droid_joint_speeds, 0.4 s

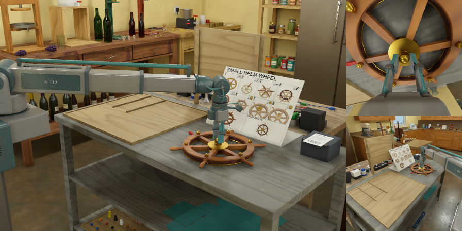R joints 41 86 185 185 0 -86 162, 679 -539 55, 0 0 -100, -38 -93 0, 27. Torso joints 606. Camera -558 -1486 703, 67 66 -33, 70 -72 0

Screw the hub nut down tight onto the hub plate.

[0.00, 0.00, 0.000, 0.000, 0.00, 0.00, -0.25, 0.61, 0.000]
